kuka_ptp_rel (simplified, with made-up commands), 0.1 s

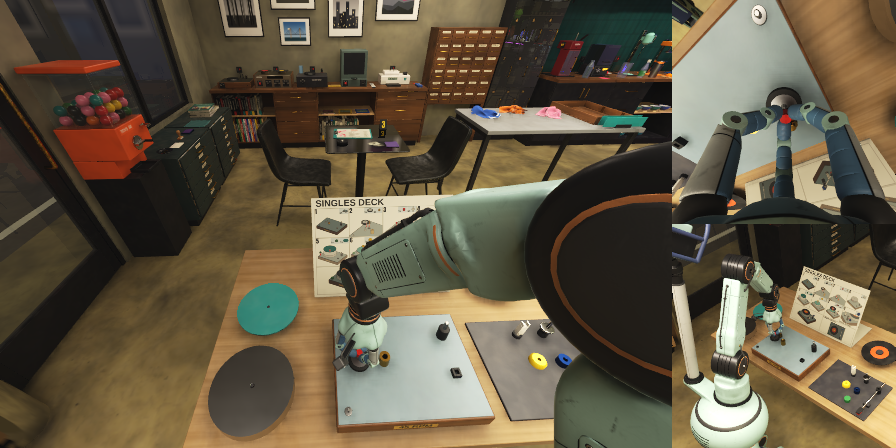R joints -20 12 123 -4 38 -3, 349 135 97, -1 0 -100, 90 44 -1, 9, tips 0 -10 146, 11 8 146, -12 7 146. Torso joints 268. Base. Camera 60 205 681, 79 -5 -61, -6 -100 0

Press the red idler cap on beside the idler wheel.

PTP_REL {A1 -0.02, A2 0.14, A3 0.13, A4 -0.03, A5 -0.27, A6 0.06}
GRIP(0.0)
